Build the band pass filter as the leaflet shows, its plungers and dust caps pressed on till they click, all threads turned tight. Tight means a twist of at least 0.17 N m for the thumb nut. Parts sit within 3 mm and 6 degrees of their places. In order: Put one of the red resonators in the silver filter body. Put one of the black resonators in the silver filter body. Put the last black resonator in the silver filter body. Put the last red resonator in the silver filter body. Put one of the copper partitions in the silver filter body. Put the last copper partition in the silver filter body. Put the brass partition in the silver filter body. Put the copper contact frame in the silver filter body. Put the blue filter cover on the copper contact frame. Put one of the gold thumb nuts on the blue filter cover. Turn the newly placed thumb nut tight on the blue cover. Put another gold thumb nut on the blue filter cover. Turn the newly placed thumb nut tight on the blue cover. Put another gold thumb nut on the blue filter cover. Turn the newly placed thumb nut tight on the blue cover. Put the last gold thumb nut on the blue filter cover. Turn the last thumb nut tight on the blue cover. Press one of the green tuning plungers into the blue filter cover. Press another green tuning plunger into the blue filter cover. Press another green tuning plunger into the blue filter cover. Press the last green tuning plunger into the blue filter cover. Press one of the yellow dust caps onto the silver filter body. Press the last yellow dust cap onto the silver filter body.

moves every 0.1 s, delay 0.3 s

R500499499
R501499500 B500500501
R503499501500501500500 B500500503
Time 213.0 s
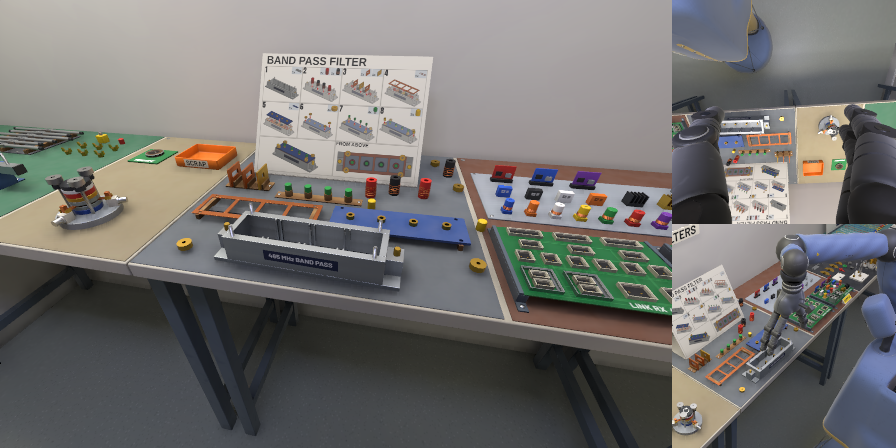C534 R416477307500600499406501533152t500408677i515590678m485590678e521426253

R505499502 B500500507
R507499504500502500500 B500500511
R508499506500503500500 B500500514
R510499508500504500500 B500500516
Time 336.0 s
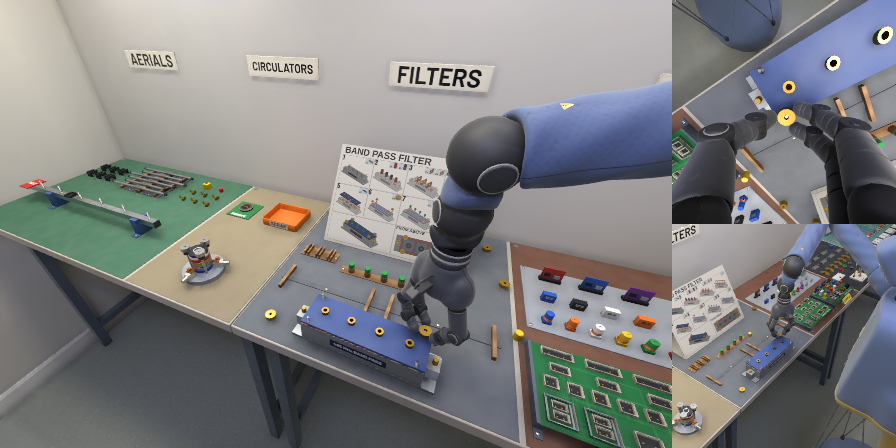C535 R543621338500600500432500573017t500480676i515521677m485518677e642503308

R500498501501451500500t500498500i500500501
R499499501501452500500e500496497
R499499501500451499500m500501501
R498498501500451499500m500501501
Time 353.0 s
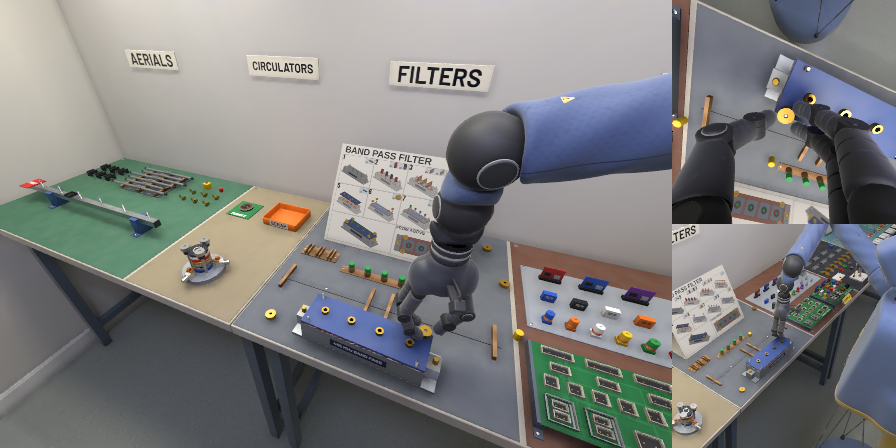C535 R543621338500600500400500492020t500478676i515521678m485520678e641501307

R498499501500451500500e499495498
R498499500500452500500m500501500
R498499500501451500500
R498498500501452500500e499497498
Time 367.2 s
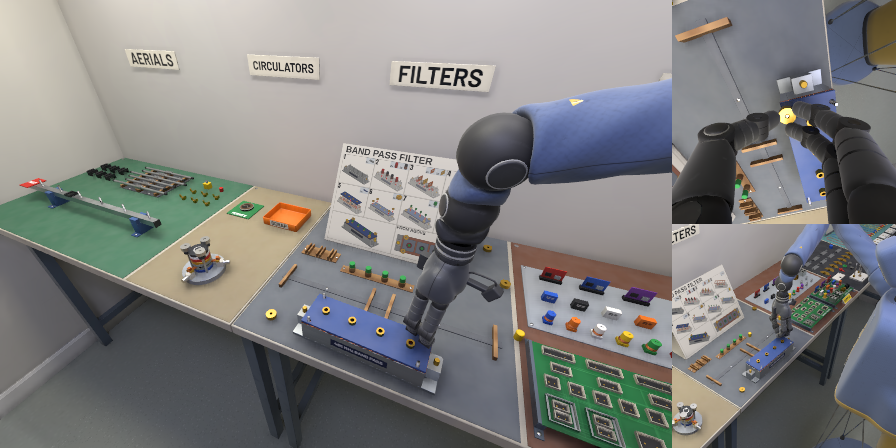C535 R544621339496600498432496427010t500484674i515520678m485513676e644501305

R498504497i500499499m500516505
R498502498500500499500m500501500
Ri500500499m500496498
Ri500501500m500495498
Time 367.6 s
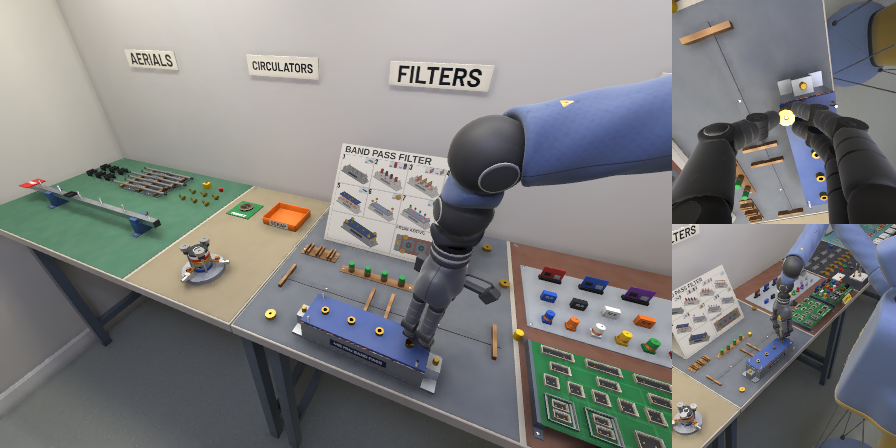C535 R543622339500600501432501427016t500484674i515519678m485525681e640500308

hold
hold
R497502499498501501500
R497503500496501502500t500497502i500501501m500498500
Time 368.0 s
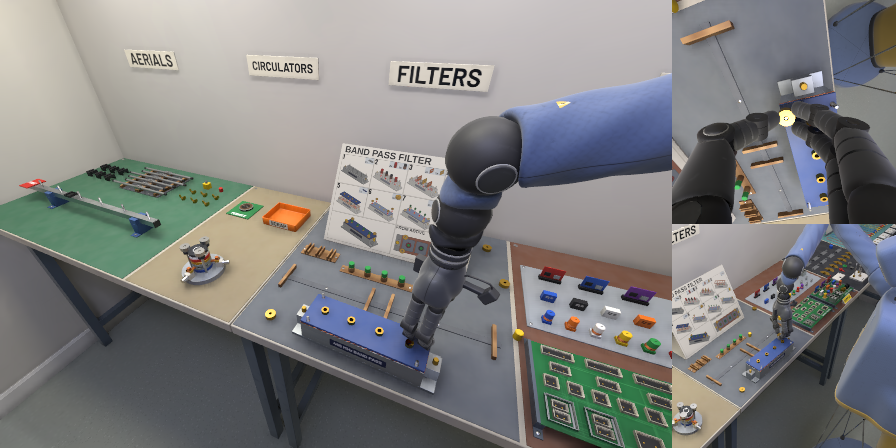C535 R543622339500600501432500427014t500483674i515519677m485520679e640500308

R497504501496500502500t500495503i500497501m500494500
R497503500t500496502
Ri500501500m500495500
R499501500500501500500m500494500
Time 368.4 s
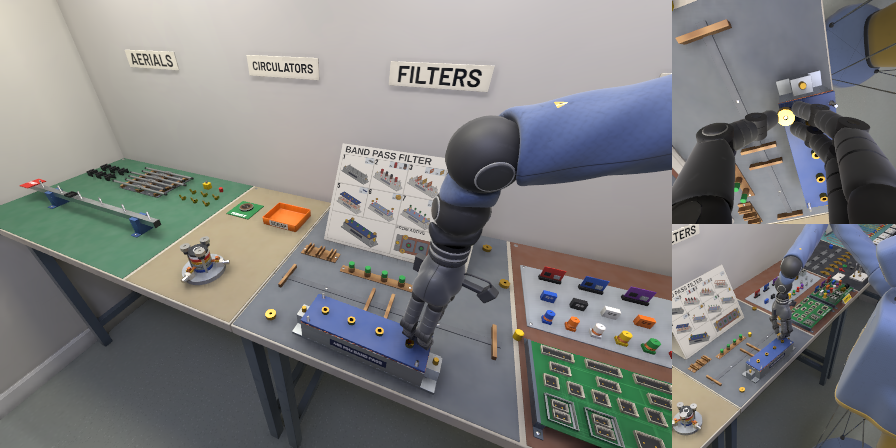C535 R542623339498600496432496427017t500479676i515519678m485517678e641502308

R499501500i500502500m500494500
Rm500498500
Rt500510496i500491497m500493496
Rt500520492i500484494m500485493
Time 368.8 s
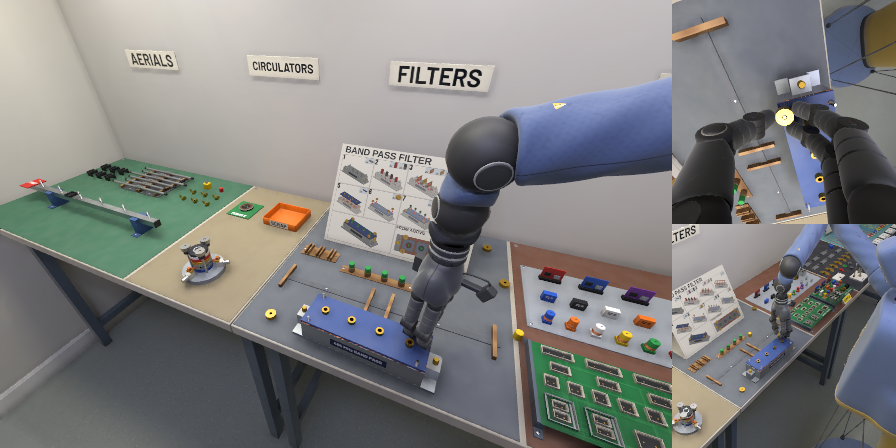C535 R542623339497600496432495427017t500477677i515520678m485513679e642502308

Rt500526488i500479492m500480491
Rt500524489m500482492
Ri500480492
Rt500523489i500479492m500488494
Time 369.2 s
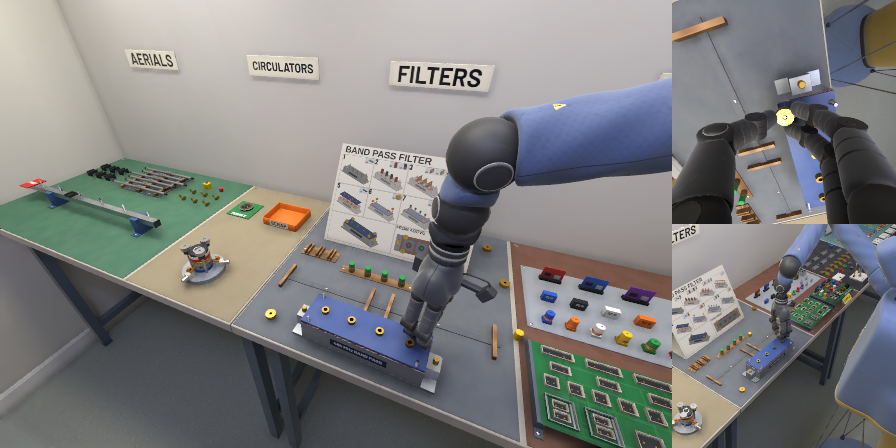C535 R542623339497600496432495427010t500481675i515517677m485509677e641502308

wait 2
R500500498501520500500e506504497
R501500498500540500500
R501500498500537500500
R501500497500518500500
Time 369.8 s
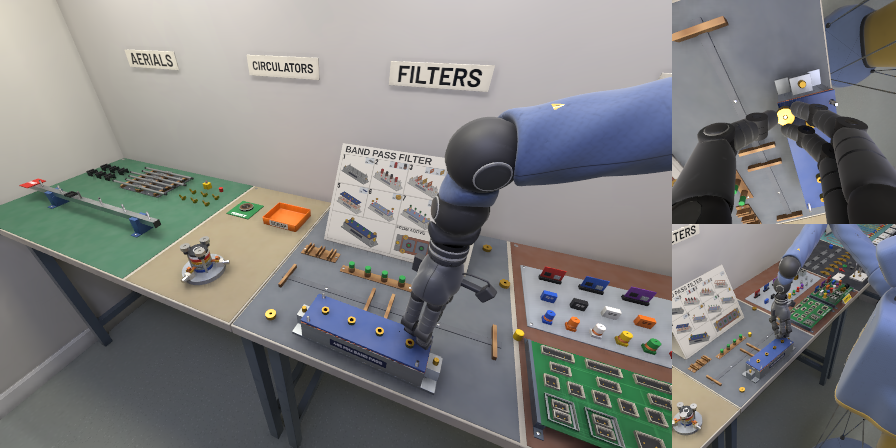C535 R542623339497600497424495435008t500482675i515517677m485507676e642502308

hold
hold
R501500496500521500500i500479491m500489495e505502496
R502500495500541500500e507505495
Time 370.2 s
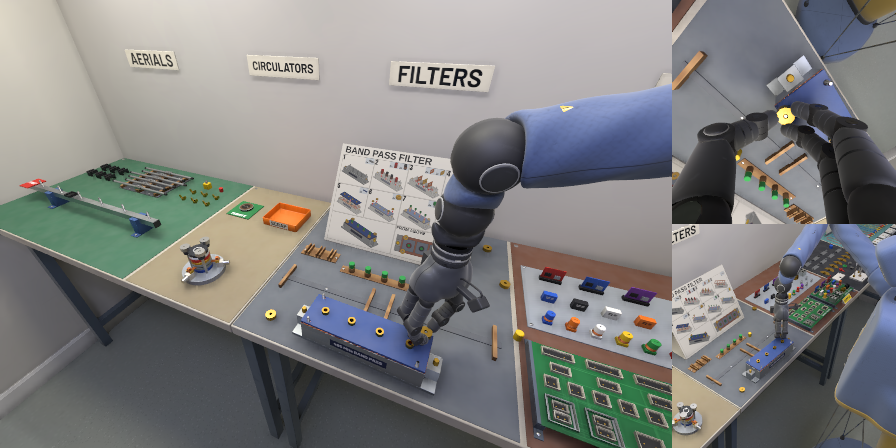C535 R543623339496600498408495462008t500482675i515517677m485506676e644505307

R502500495500538500500e507506496
R501500496500520500500m500485493e504505498
hold
hold
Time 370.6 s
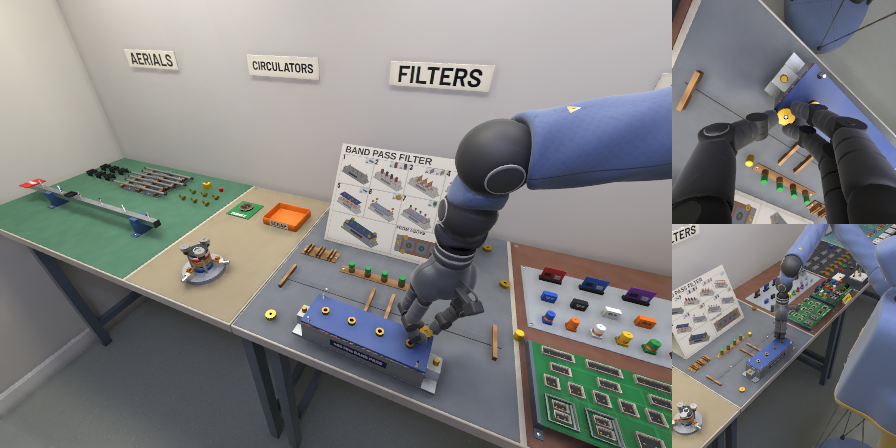C535 R543623339495600500400495496008t500483675i515516677m485510677e645505306

Rt500516493i500485494m500486495
Rt500506498i500495498m500495498
Rt500499500i500501500m500501500
Rt500498500i500502500m500502500
Rt500498500i500502500
hold
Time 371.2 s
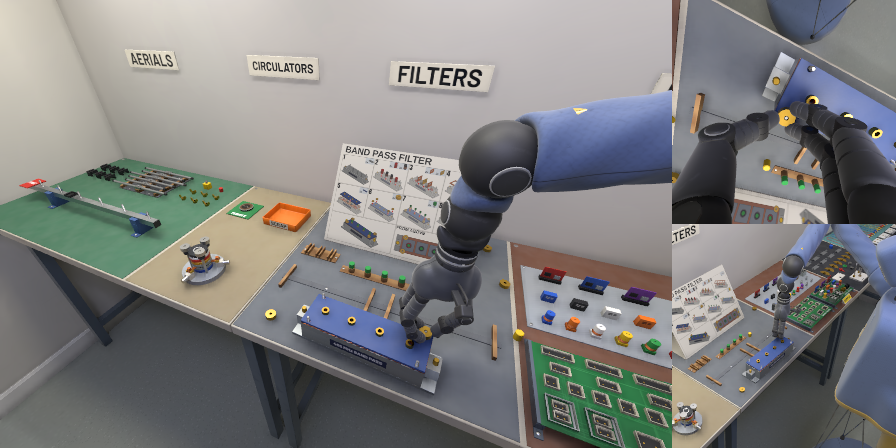C535 R543623338495600500400495505010t500482675i515517677m485513678e646505306

hold
hold
R499493498t500502500
R499486498499499499500t500498500i500503500m500504500
R501480499500496499500t500494501i500506500m500510500
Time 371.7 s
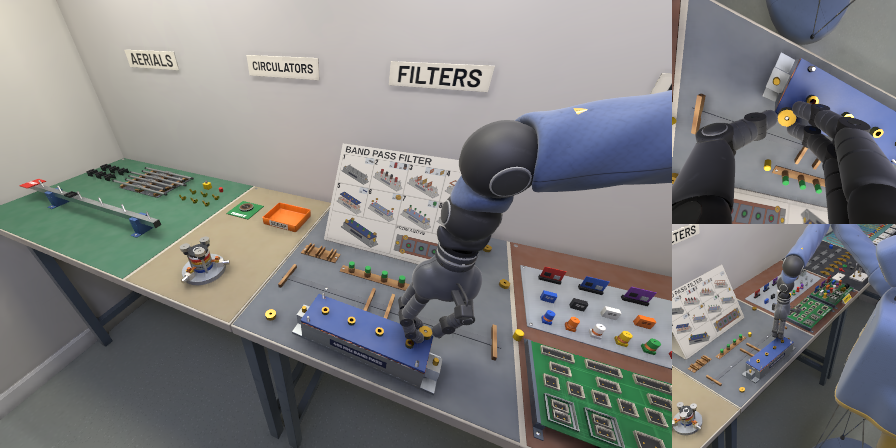C535 R543623338495600500400495506015t500480675i515520678m485515677e646505306

R503478503500492500500t500493501i500505500m500511500
R509479508500486500500t500495501m500507500
R515482512500480500500e504479482
R520488515500474499500t500498500e500472481
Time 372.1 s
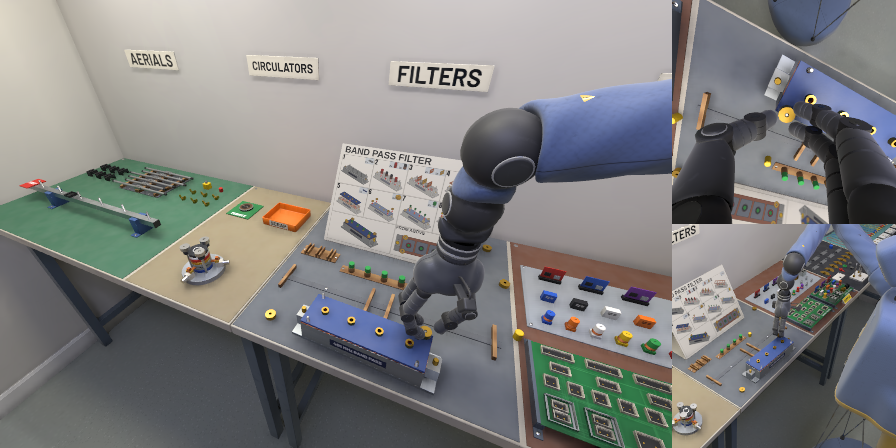C535 R544616339495600500400495499026t500476676i515525678m485524678e646501303

R522492517501469499500e501481485
R523495518501465499500t500499500e505494489
R524498518501463499500e505498492
R524499518501462499500e504498493
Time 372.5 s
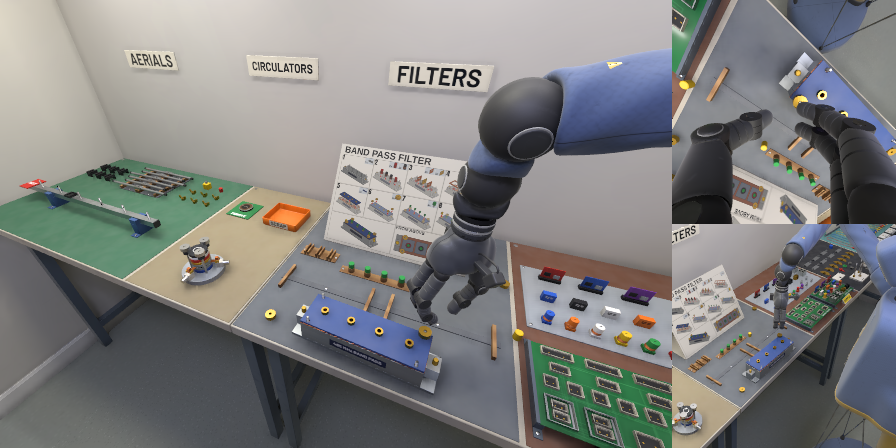C535 R551611344496600498405496469030t500473676i515526678m485526678e647492296

R524499519501461499500e503497494
R523499518501462499500e502497495
R523498517501462499500e502496495
R523498517502462499500e502496495
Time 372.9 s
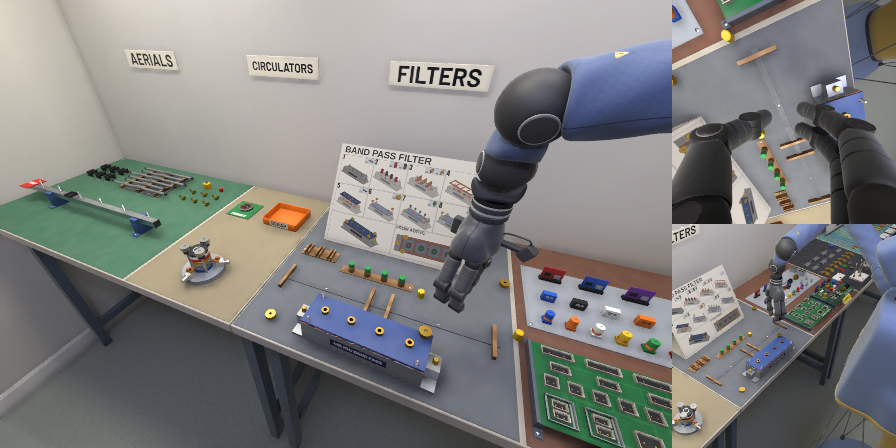C535 R562611352497600497435496424031t500473676i515526678m485526678e648490293

R524499518502462499500e502496495
R523499517501463499500e501497496
R523499517501463499500e504503498
R523499517501463499500e506505498
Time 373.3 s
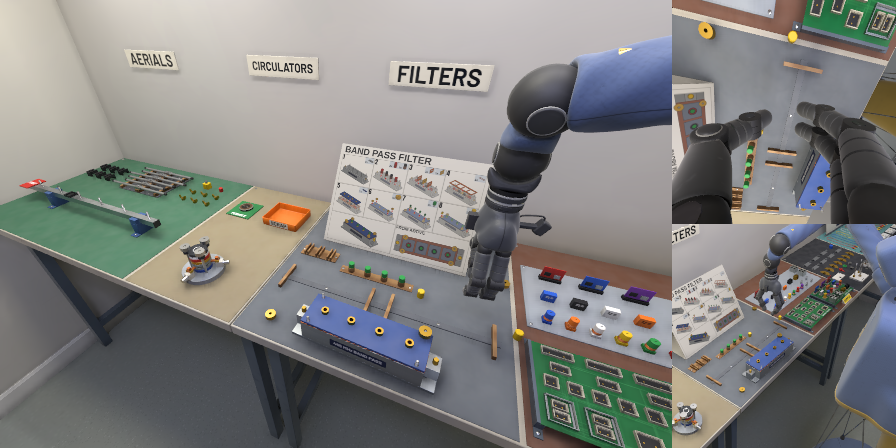C535 R573611360499600497487497401031t500473676i515526678m485526678e649488291

R523499517501463500500e503501497
R524498518501461500500
R523498518502462500500
R524499518502462499500
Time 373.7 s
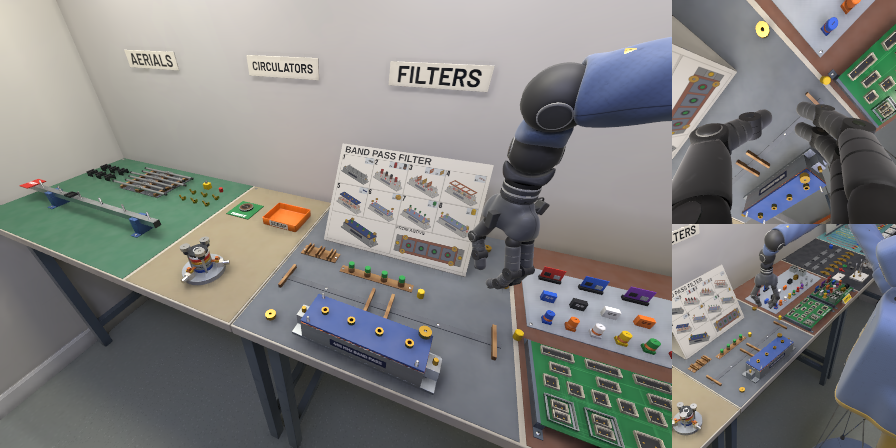C535 R584611368500600498541498409031t500473676i515526678m485526678e650488289

R524499517501462499500e497496500
R523502517501462500500e496496502
R521505516501462500500e498500503
R519510514501464500500e507516506
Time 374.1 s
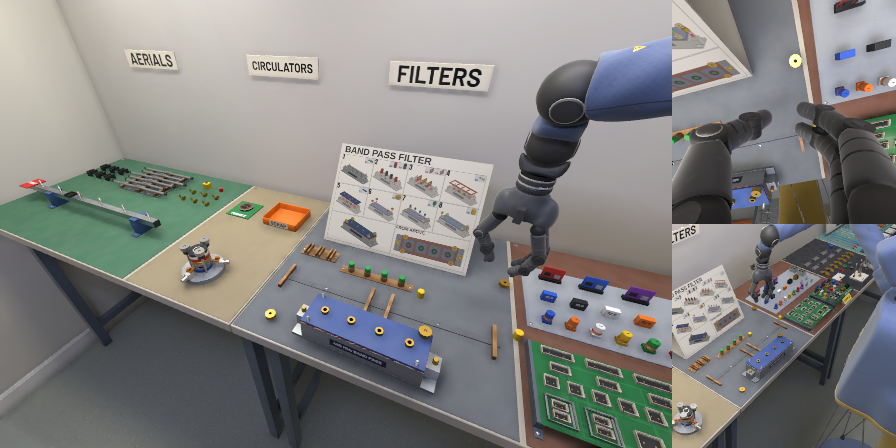C535 R595611376501600499584499446031t500473676i515526678m485526678e649486289

R515515511501466500500e513527507
R511522508501472500500e509524509
R507525505501477499500e503517510
R502525502501483499500e501514509
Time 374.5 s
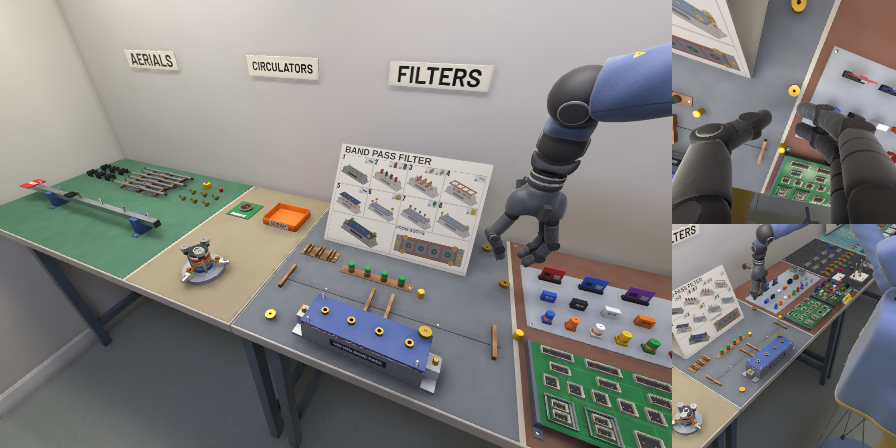C535 R604615382500600500600500497031t500473676i515526678m485526678e651491290

R499523500500489500500e501513508
R499520499500495500500
R499516500
R499510499
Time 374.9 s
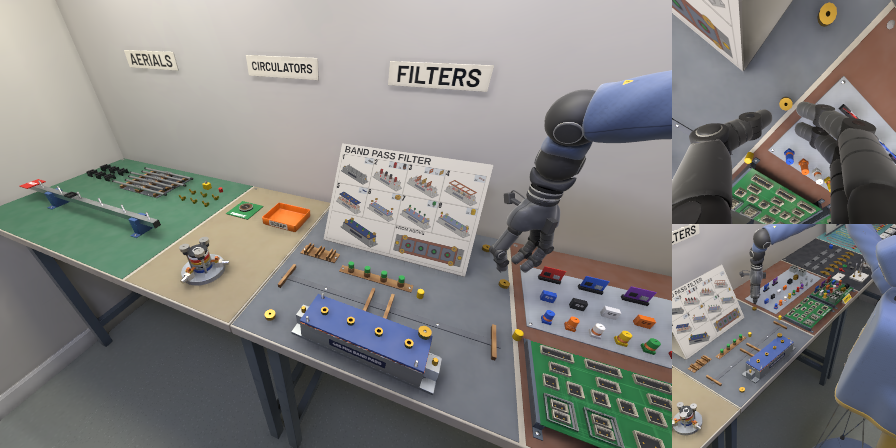C535 R606626384500600500596500528031t500473676i515526678m485526678e651496294

hold
hold
hold
hold
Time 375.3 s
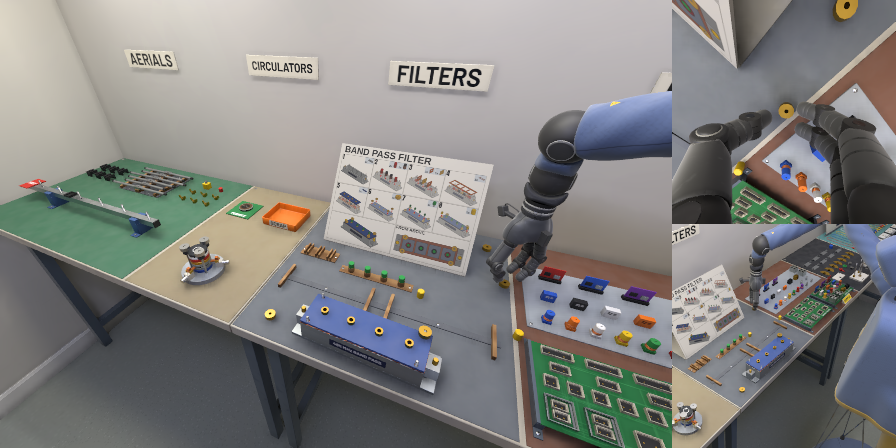C535 R607632384500600500595501530031t500473676i515526678m485526678e652499295

hold
R499505500501499500500
R499512500501499499500
R499514499
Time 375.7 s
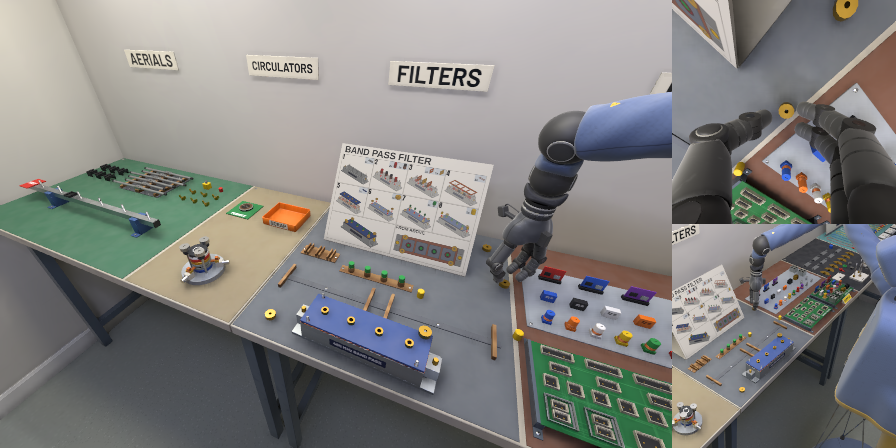C535 R607632384500600500595500530031t500473676i515526678m485526678e652499295

R498510500
R499507500
R499504499
hold
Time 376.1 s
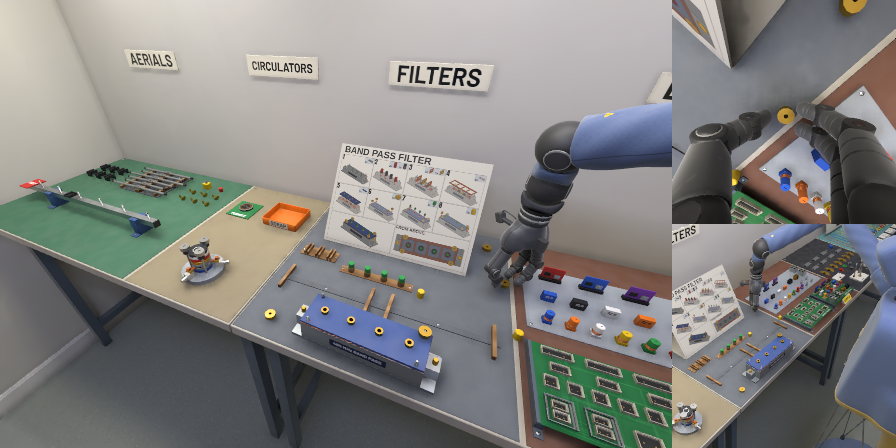C535 R607637385500600500595500531031t500473676i515526678m485526678e652502296

hold
Rt500503500i500497500m500497500
Rt500504500i500496500m500496500
Rm500496500
Rt500504500i500496500m500496500
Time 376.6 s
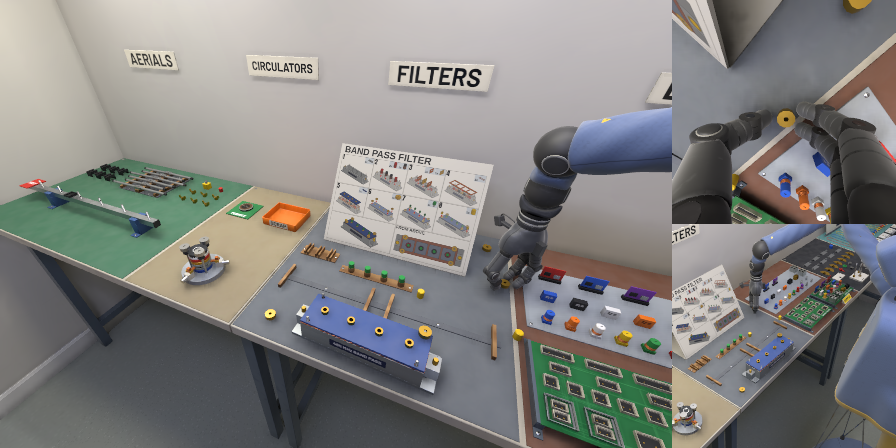C535 R607639385500600501595500531030t500473676i515525678m485526678e652503297

Rt500504500i500496500m500496500
Rt500504500i500496500m500496500
Rt500504500i500496500m500496500
Rt500504500i500496500m500496500
Rt500499500i500501500m500501500
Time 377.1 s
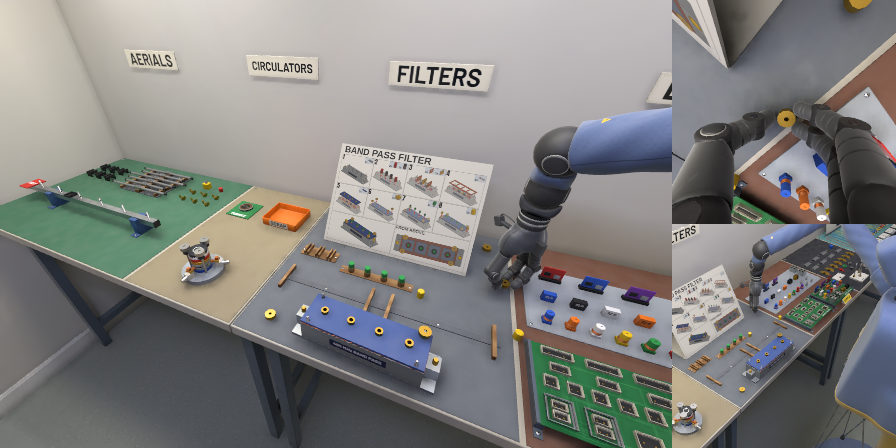C535 R607639385500600500595500531019t500478676i515520678m485520678e652503297

R499500500t500505498i500497499m500497499
Rt500510496i500493497m500493497
Rt500513495i500490497m500490497
Ri500490497
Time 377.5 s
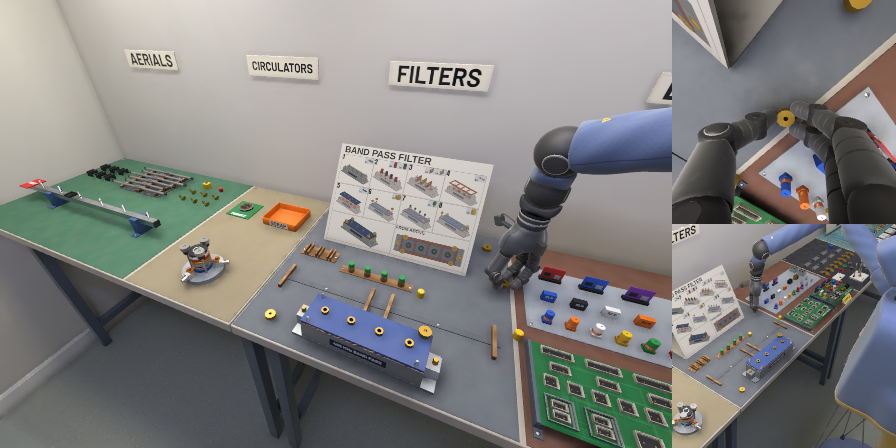C535 R607639385500600500595500531016t500479676i515518678m485518678e652503297

Rt500511496m500492497
hold
Ri500490496
hold
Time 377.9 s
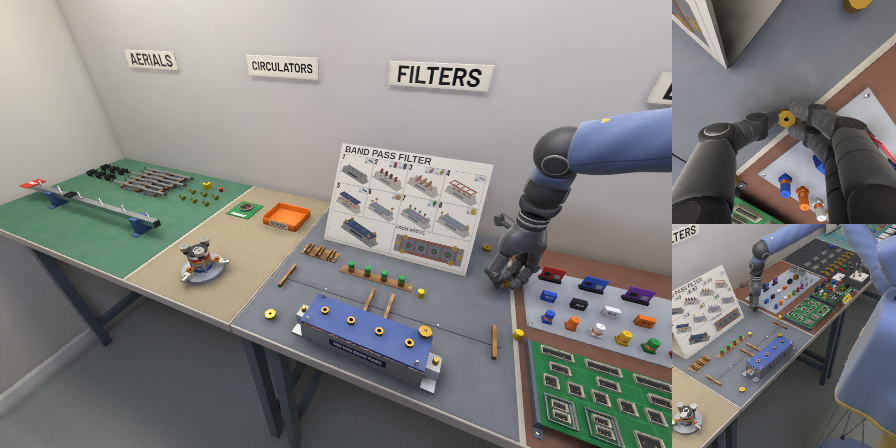C535 R607639385500600500595500531012t500482675i515517678m485516677e652503297

R499498499
R499491499
R498481499500499500500
R497466499500498500500
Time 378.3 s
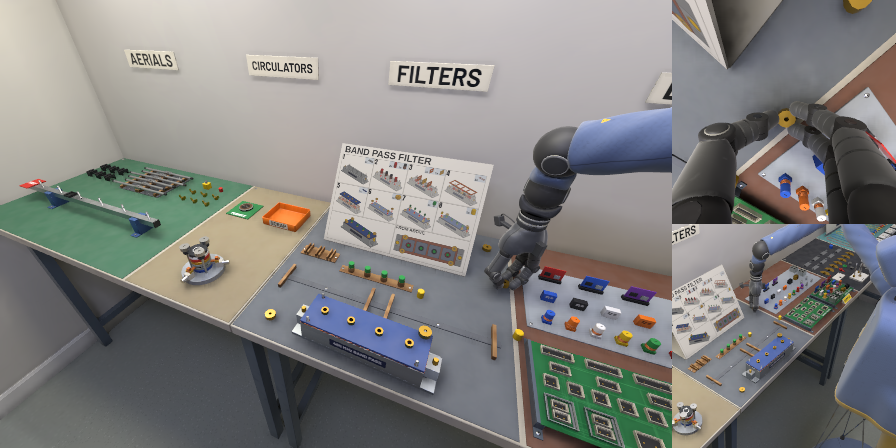C535 R607639385500600500595500531012t500482675i515516677m485516677e652503297

R494456498500496500500e495477490
R484455495500494500500e491474492
R473463491500492499500
R460477487500489499500
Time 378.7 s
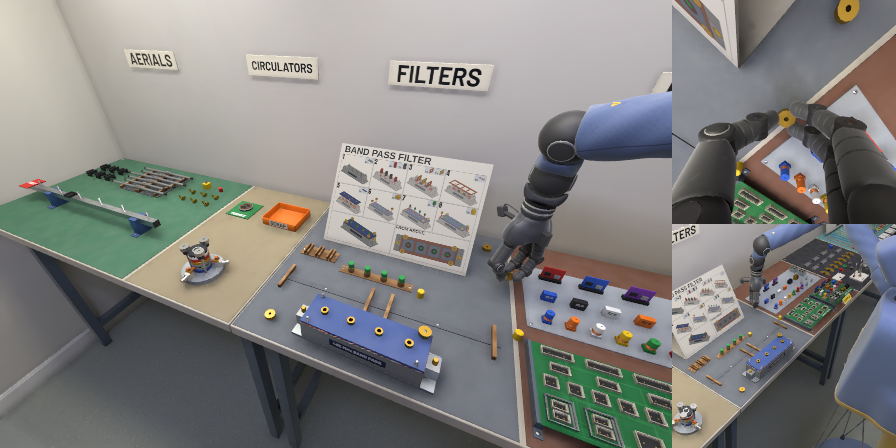C535 R606626384500600501594500534012t500482676i515516677m485516677e651496293

R450489485500487500500
R447496483500487500500
R447498484500487500500
R446499483500486500500e481493514
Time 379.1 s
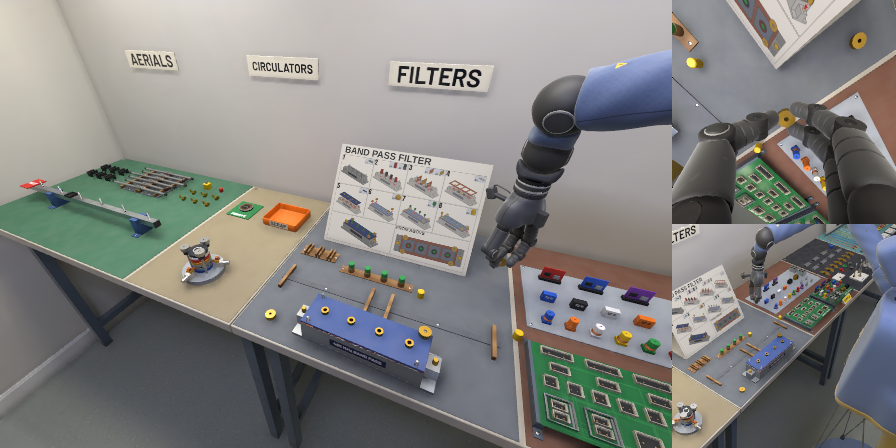C535 R590616380501600501588499548012t500482676i515516677m485516677e646488293

R445499482500486500500e479492515
R447498482500487500500e479494515
R447498483500487501500e479496516
R447499483500487501500e477496516
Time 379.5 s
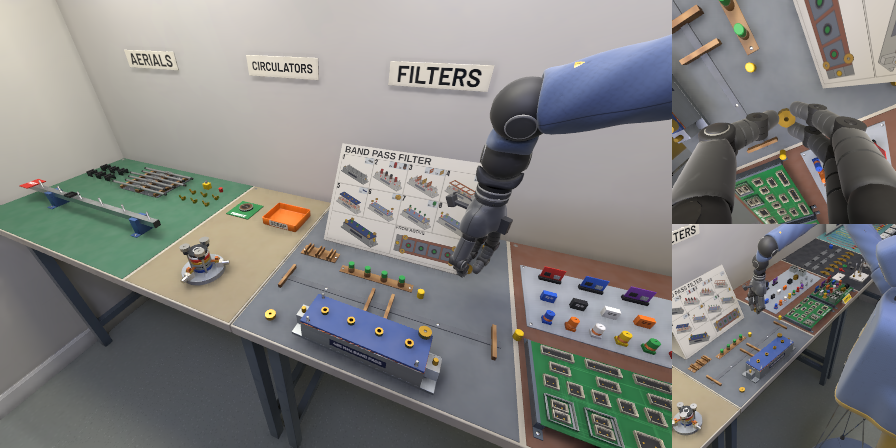C535 R568616372501600502576498565012t500482676i515516677m485516677e637484299

R447499483501487500500
R446499483501487500500
R445498483500486501500
R447499482500486501500
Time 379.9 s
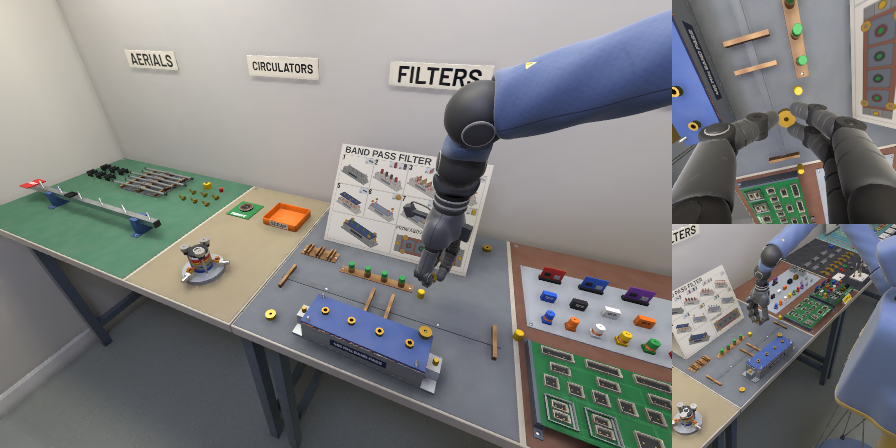C535 R546616365501600503562497578012t500482676i515516677m485516677e626480306

R448499483500487501500e468496516
R447499483500487501500
R446499482500486500500
R447499482501487500500
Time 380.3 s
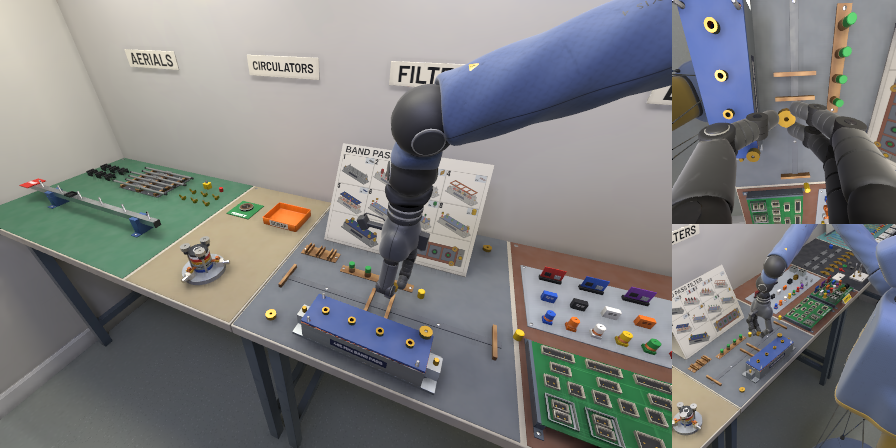C535 R523616358500600504545497589012t500482676i515516677m485516677e612478314

R446499483501488501500
R449500484500490501500e463500513
R454501485500492501500e464500511
R465502488500494501500
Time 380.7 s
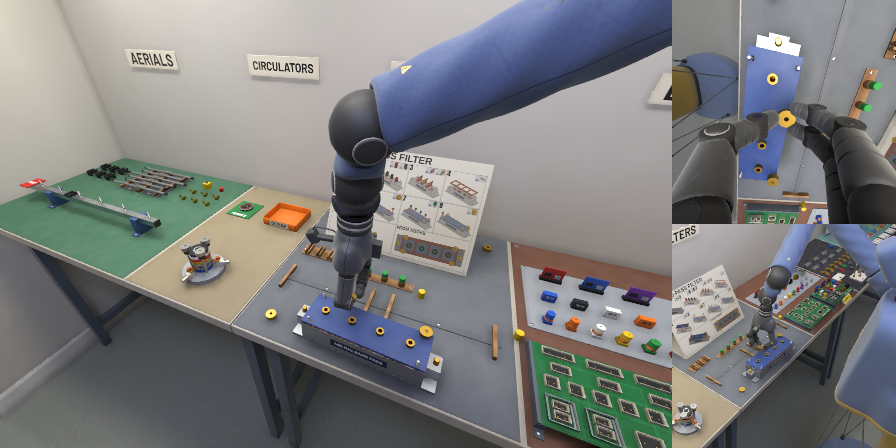C535 R501616351499600505527496596012t500482676i515516677m485516677e594477321

R477504492500496501500
R489503497
hold
hold
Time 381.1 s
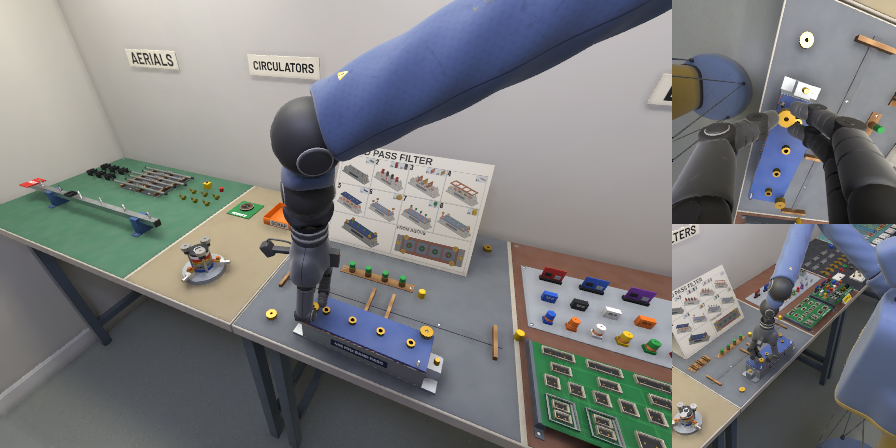C535 R486617347498600505518496598012t500482676i515516677m485516677e582477325

hold
R500502498
R500505498499500499500
R500506499
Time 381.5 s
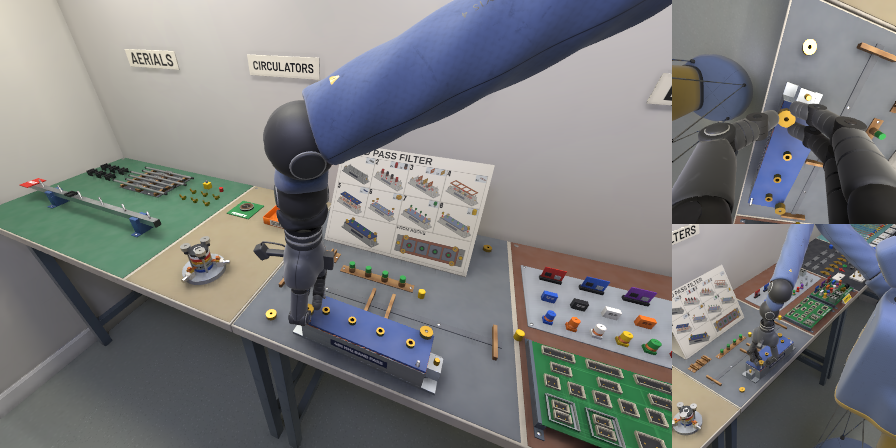C535 R485617346497600505518496598012t500482676i515516677m485516677e581477325

R499506500
R499505500498500499500
R498504500496500498500
R498504500497500498500t500509497i500491497m500494498
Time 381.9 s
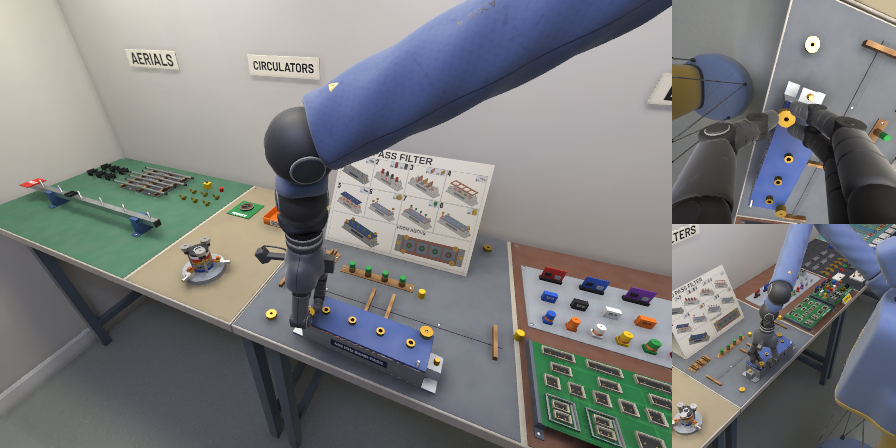C535 R486620346498600504518497598012t500482676i515516677m485516677e581479326

R498504499t500507498i500493498m500496499
R499502499
Ri500493497
Rt500509497i500492497m500495498
